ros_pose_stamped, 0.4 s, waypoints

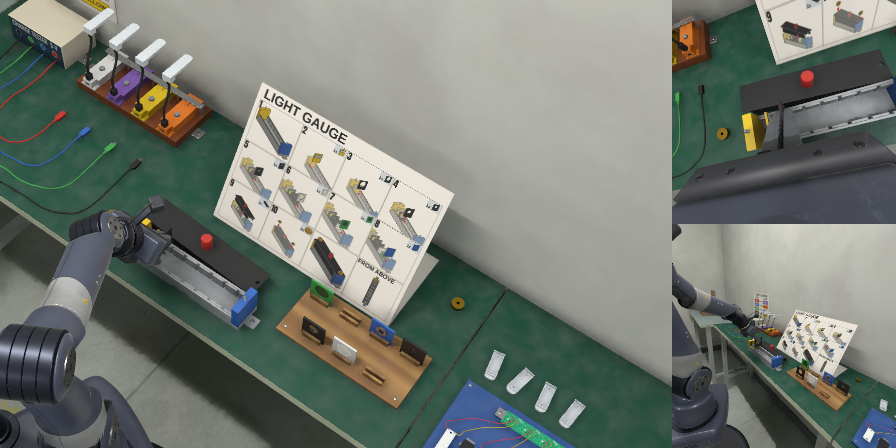R 341 254 90, 60 24 -77, 38 -93 0, 4. Base. Camera -32 -671 1536, 38 45 -81, 84 -54 9
pose: {position: {x: 0.3409, y: 0.2538, z: 0.0901}, orientation: {x: -0.922, y: -0.183, z: -0.336, w: 0.064}}
gripper: {position: 0.0036}
base: {forward: 0.0000, left: 0.0000, turn_left: 0.000}

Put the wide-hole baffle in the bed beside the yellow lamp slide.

pose: {position: {x: 0.3411, y: 0.2534, z: 0.0880}, orientation: {x: -0.922, y: -0.182, z: -0.335, w: 0.064}}
gripper: {position: 0.0000}
base: {forward: 0.0000, left: 0.0002, turn_left: 0.000}
